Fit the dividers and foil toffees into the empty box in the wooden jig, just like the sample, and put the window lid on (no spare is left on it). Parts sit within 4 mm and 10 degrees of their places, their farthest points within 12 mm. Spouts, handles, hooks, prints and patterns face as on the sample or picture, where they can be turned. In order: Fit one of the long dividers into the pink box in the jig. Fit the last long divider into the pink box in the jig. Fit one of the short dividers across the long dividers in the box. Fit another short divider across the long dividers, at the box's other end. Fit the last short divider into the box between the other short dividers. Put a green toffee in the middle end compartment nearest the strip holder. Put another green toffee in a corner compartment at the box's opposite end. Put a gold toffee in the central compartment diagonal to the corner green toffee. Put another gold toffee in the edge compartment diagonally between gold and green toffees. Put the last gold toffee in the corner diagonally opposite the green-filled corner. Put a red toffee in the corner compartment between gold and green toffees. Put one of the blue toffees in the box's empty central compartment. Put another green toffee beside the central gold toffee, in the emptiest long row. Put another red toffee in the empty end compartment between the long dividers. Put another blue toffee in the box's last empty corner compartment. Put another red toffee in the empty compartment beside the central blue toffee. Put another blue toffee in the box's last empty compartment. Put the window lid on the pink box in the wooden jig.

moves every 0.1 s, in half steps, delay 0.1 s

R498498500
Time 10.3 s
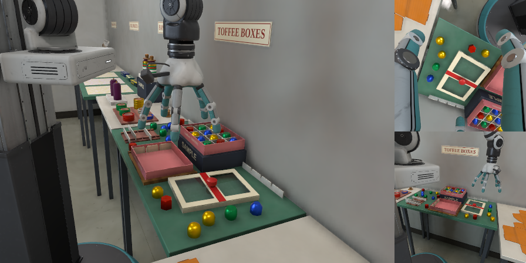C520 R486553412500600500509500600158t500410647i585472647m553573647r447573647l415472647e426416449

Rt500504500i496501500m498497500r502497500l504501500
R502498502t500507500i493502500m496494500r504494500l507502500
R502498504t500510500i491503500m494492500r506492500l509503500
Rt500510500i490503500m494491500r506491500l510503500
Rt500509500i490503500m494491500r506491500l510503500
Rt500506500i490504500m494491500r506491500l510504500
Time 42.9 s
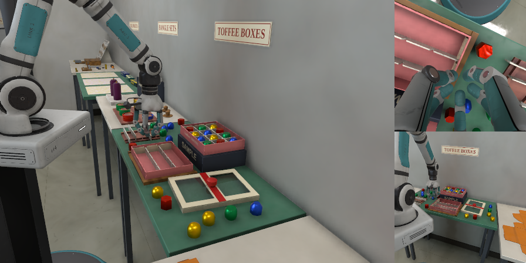C520 R450596515496600499516501599024t500480647i519494647m511516647r488516647l481494647e390465472

R480500596502526498500
R480500596502526498500
R480498596502526498500
R480498594502526496500
R482498583500522496500
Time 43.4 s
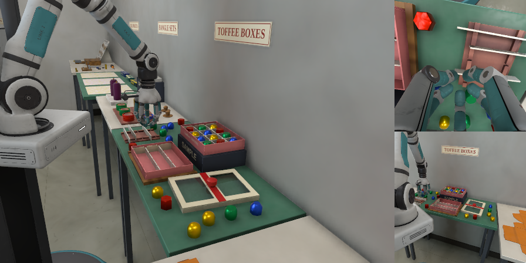C520 R445596542499600500539501592024t500480647i519494647m511516647r488516647l481494647e392468483

R485498567500518498500
R491498543502512500500
R495498520502506500500
hold
hold
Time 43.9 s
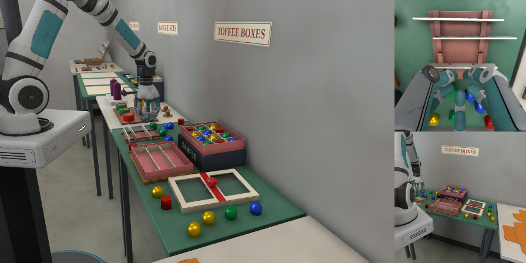C520 R443596555500600499551500586024t500480647i519494647m511516647r488516647l481494647e393471491

hold
R498514498
R498530498
R498540500
R498542500
R498538498
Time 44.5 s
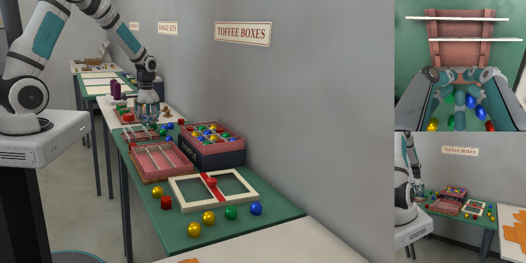C520 R443602555500600500550500586024t500480647i519494647m511516647r488516647l481494647e395473494

R500528498
R500516498
R498506498
R498502498
hold
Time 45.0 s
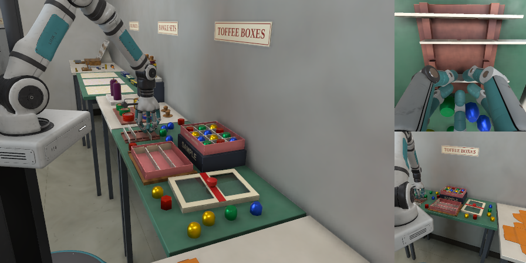C520 R443609556500600500550500586024t500480647i519494647m511516647r488516647l481494647e397476497

hold
Rt500502500i498501500m499498500r502498500l502501500
Rt500505500i495502500m497496500r504496500l505502500
Rt500505500m497496500r504496500
Rt500505500i494502500m497495500r504495500l505502500
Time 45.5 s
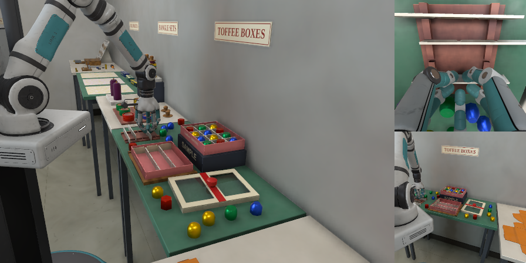C520 R443609556500600500550500586018t500483647i517495647m510514647r490514647l483495647e398476497

Rt500505500i494502500m497495500r503495500l505502500
Rt500500499i499500499m497495499r503495499l506501499
Rt500500499m496494499r504495499l506501499
Rm496494499r504494501l507501499
Rm496494500r504494502l507502500
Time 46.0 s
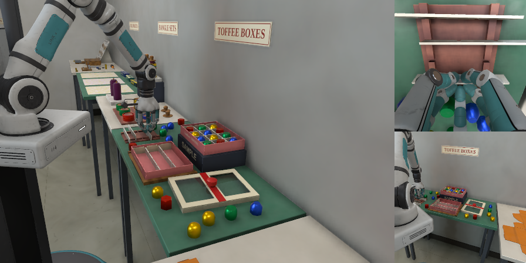C520 R442609556500600500550500586010t500484647i515495647m507511648r494509647l488496648e398476497

Rm495493501r504494501l508503501
Rt500504498i495502498m494493497r505493495l509503497
Rt500508496i490504494m492489490r509488489l512504490
Rt500512494i485506491m488485485r512483485l517506485
Ri485506491m488486486r512484486
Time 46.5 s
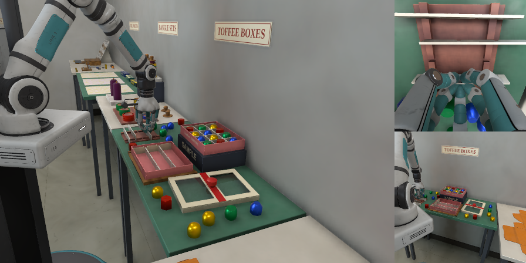C520 R443609556500600500550500586006t500485646i513495646m506507649r495507649l491496649e398476497

Rt500511494r513483488
hold
Rl517506489
hold
hold
R498488498
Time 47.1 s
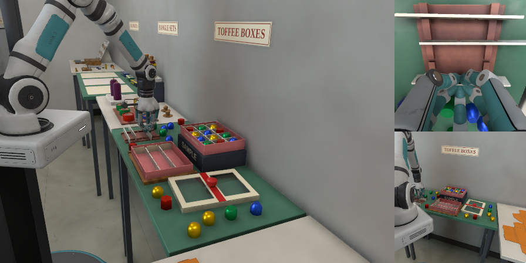C520 R443609555500600500550500586004t500486646i512495645m506507648r495506649l491496648e398476497

R500476496
R501458490500494500500
R505446480500486500500
R509456459500470500500
R514476443500456500500
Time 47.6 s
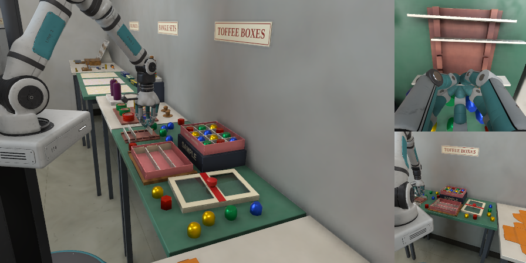C520 R443601554500600500546500589004t500486646i512495645m506507648r495506649l491496648e395473492

R517490433500448500500
R521496426500444500500
R521498424500442500500
R519500425500440500500
R519498425498440498500
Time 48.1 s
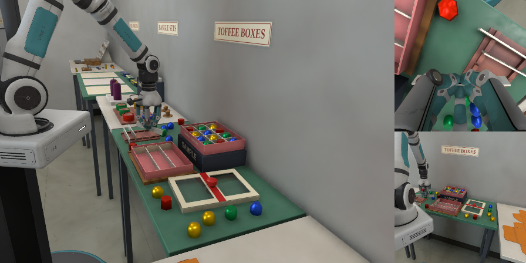C520 R448598536500600501499499600004t500486646i512495645m506507648r495506649l491496648e393468482

R521498424498440498500
R521498424500440498500
R519500425500440500500
R519498425498440500500i488506493
R519498427498442498500
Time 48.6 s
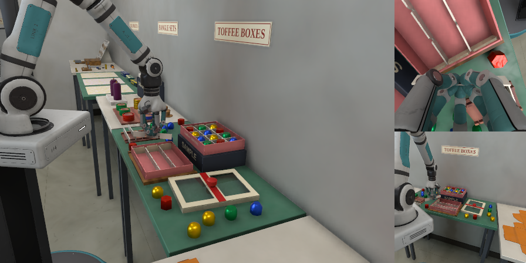C520 R454598515500600501445499584004t500486646i512495645m506507648r495506649l491496648e392466474

R517498433500448498500
R514498445500456500500
R510500463498470500500
R503502482498484500500
R499500492
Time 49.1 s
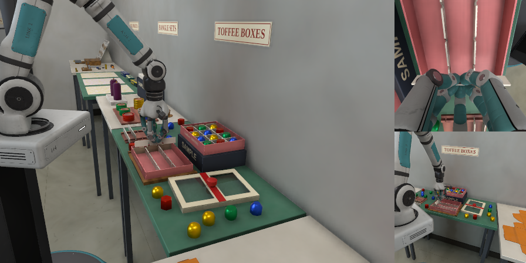C520 R459598499500600500415500553004t500486646i512495645m506507648r495506649l491496648e392465469

hold
hold
hold
R498504496512500495500
R498510494522500493500
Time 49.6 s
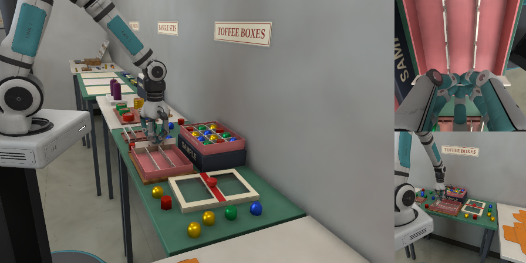C520 R459599499500600501414500550004t500486646i512495645m506507648r495506649l491496648e392465468

R498510494516502495500
R500508498506502498500
R498508498
R496508496
R496506496
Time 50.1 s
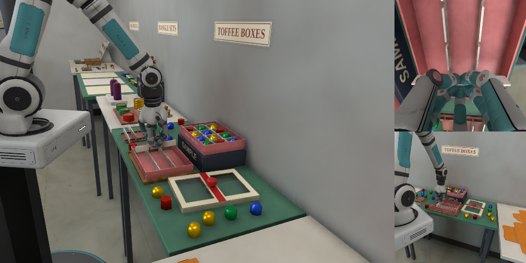C520 R459602498504599510414498551004t500486646i512495645m506507648r495506649l491496648e392465467

R496506498
R498506498
R500508498500500502500
R502510500498500506500
R502510500496500506500
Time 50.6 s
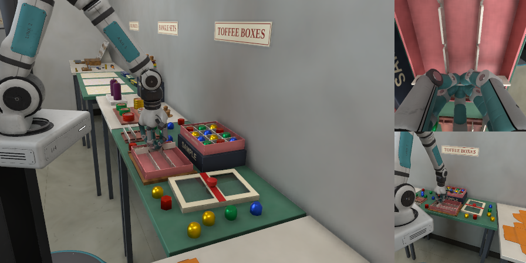C520 R459604498502599510414497551004t500486646i512495645m506507648r495506649l491496648e393465467

R500510500498500504500
R498512498
R498512498
R498510498
R498508498
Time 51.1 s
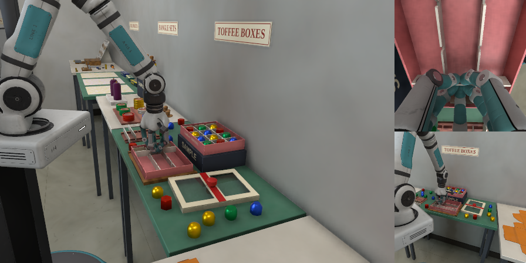C520 R459608498499600509414495551004t500486646i512495645m506507648r495506649l491497648e398467469

Rt500508496i491504496m492489492r509487492l513505492
Rt500503499i497501499m497496498r503496498l505502498
R498498500t500499500i500500499m500500499r500500499l500499500
Ri500500499m500500499r499500498l500499500
Rt500499499i501500499m500500499r500500497l499499499
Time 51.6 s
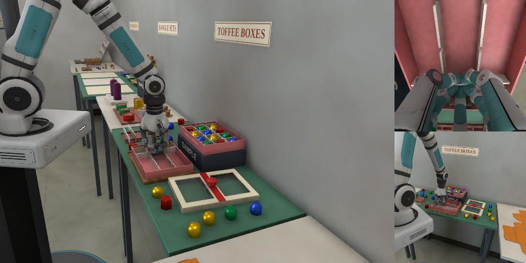C520 R459608498499600509414495551008t500485646i514495646m507509649r494508650l489497648e399467469

Rt500499500r500500498
Rt500497500i503500500m502501500r499501499l498499500
Rt500494500i506499500m504504499r497504498l494498499
Rt500493500i507499501m505506499r496506498l493498499
Rl495498499
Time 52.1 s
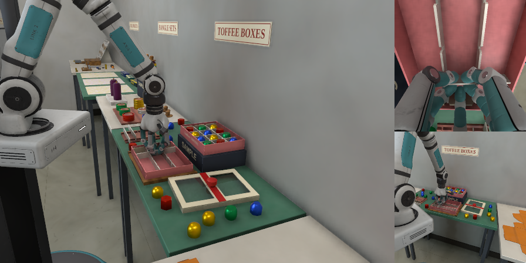C520 R459609498499600509414495551015t500481646i517494646m509511648r492511647l486495647e399467469

Rt500499501i502500501
Rt500502500i499500500m500501499
Rt500503500i498501500
Rt500503500i497501500
hold
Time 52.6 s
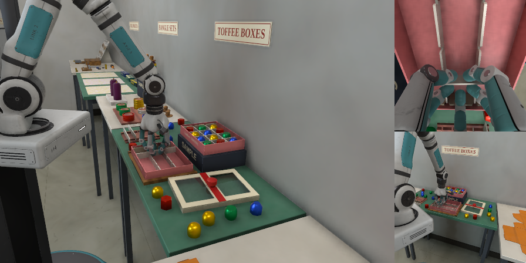C520 R459609498499600509414495551022t500480646i519494646m511515646r489515647l482494647e399467469

hold
R500488498
R500478498498500500500
R500480496494500500500
R499486492492500501500
R503494490490500499500
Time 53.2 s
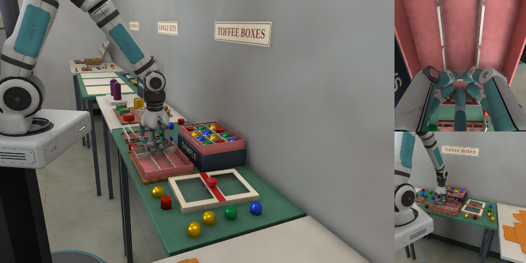C520 R459606498499600508414496551021t500481646i518494647m511515646r489515647l482494647e397467469

R503502492490500497500m500500501
R502508496494500498500
R500510496
R498510496
R498506498
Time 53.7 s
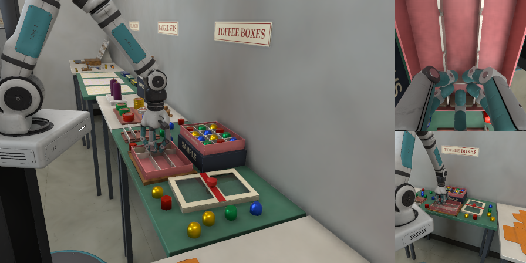C520 R460606496500600500414500551021t500481646i518494646m511515647r489515647l482494647e398467470

hold
Rm501501500
hold
R498502498
R498500500m501501500l499500500
R496490504500504500500
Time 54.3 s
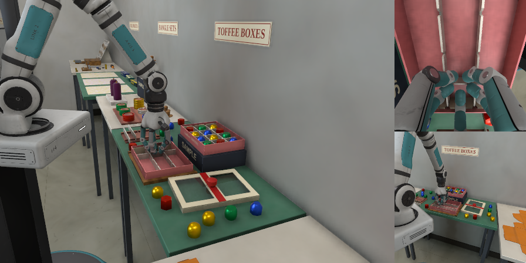C520 R460607496500600500414500551021t500481646i518494646m511515646r489515647l483494646e398467470

R491478511500510500500t500499500i501500500m502502501r499501500l498500501
R480458529500522500500m501501500l499500500
R469444548500538500500m500501500
R460454565500550500500
R455476573500558500500
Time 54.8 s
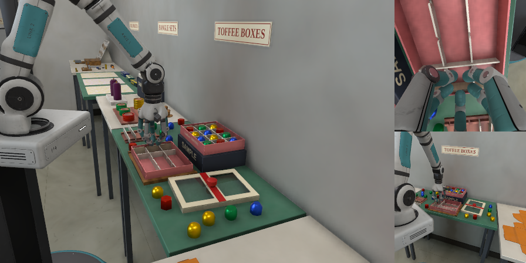C520 R456599503500600500424500565024t500480646i519494647m512516646r488516647l481494646e391465470

R455490577502560500500
R455496577502560502500
R453498575502562502500
R453500575500562500500
R455498577502560500500
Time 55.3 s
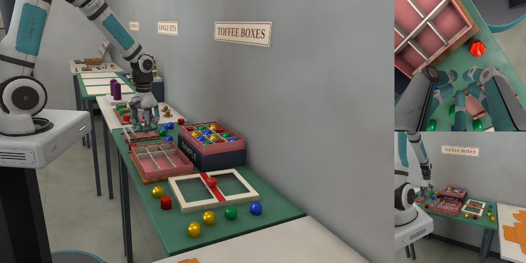C520 R444596524500600500471500596024t500480646i519494647m512516646r488516647l481494646e387465475

R455498577502560502500
R455498575502562502500
R455500573502560500500
R458500567502554500500
R466498556502546500500
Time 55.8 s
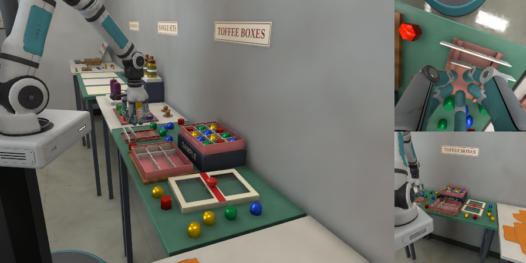C520 R432596546501600500527500596024t500480646i519494647m512516646r488516647l481494646e386467483

R478498536502530502500
R489498517502516502500
R494498504
R498498500500502500500
hold
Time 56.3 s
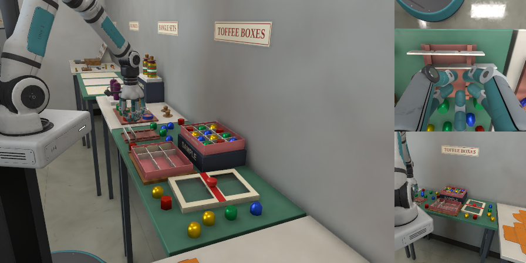C520 R426596555500600500550500586024t500480646i519494647m512516646r488516647l481494646e385468487

hold
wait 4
R502498498
hold
hold
R498500498
